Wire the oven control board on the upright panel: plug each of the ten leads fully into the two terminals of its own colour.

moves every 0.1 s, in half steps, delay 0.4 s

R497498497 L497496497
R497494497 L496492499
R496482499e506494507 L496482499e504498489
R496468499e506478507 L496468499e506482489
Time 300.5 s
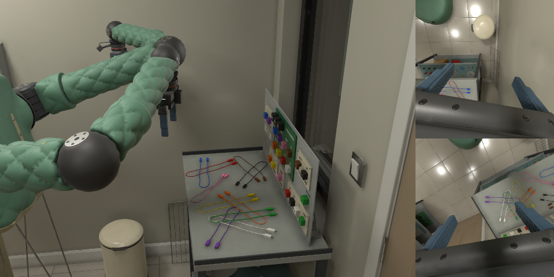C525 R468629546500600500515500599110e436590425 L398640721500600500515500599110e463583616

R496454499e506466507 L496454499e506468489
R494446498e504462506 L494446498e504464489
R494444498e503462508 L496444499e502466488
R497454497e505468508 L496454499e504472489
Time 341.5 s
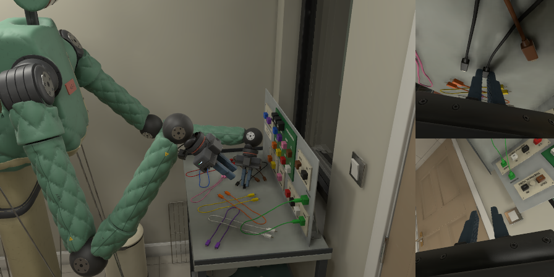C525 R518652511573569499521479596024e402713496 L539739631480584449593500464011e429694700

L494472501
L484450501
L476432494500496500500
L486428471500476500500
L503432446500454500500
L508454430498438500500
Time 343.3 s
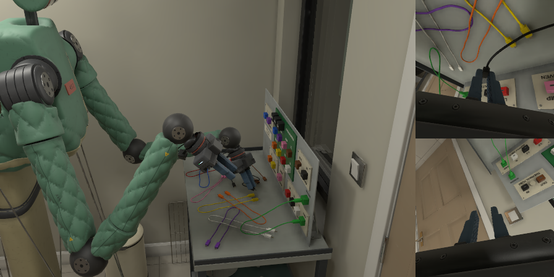C525 R518652511573569499521479596024e403713496 L543718592541584465563501577011e414712666

L568518462500450500500e587442465
L575522486500474500500e584446485
L574520504500490500500e569452490
L551512510
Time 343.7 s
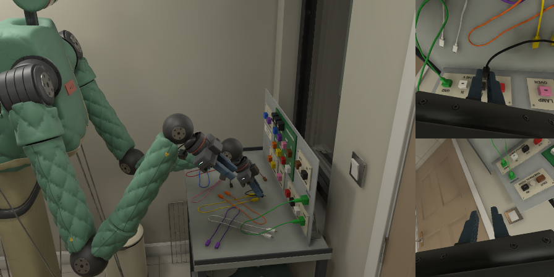C525 R518652511573569499521479596024e403713496 L550717578553585492515501599011e415709641

L528500506
L512496503
hold
hold
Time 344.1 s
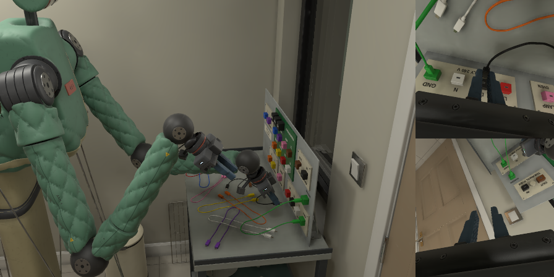C525 R518652511573569499521479596024e403713496 L566722573553585505490500600011e430700636

hold
hold
L498496502
hold
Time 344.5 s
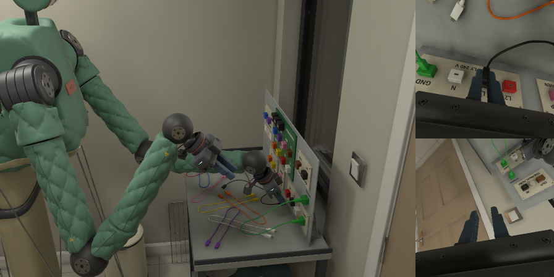C525 R517651511573569499521479596024e403713496 L570722573553585505490500600011e433697635

hold
hold
hold
hold
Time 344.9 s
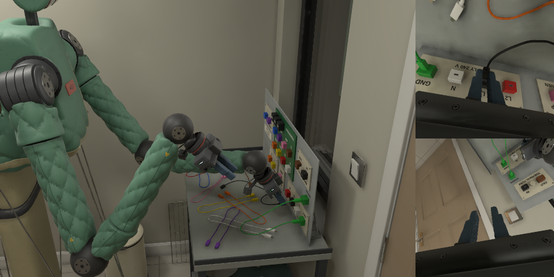C525 R518652511573569499521479596024e403713496 L570722573553585505491500600011e433697635

hold
hold
hold
L499496508501500492500
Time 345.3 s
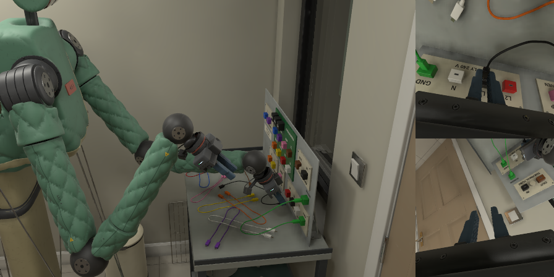C525 R518652511573569499521479596024e403713496 L570722573553585505491500600011e433697635

L503496512501500486500
L507496511
L509496507
L510498503500500498500
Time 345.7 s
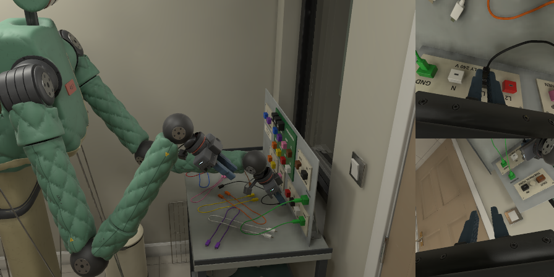C525 R518652511573569499521479596024e403713496 L570722573553585505491500600011e433697635

L510500503
L510498503500500498500
L514496503
L520496506500500496500
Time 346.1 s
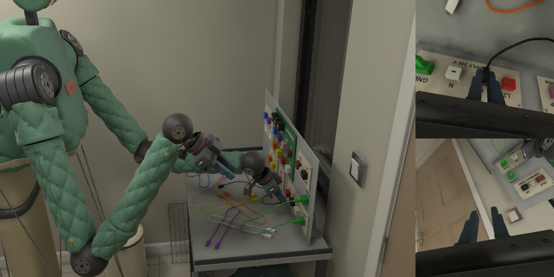C525 R517651511573569499521479596024e403713496 L571722575558581505491500600011e433698637

L524496506
L530496507501500494500
L532498507
hold
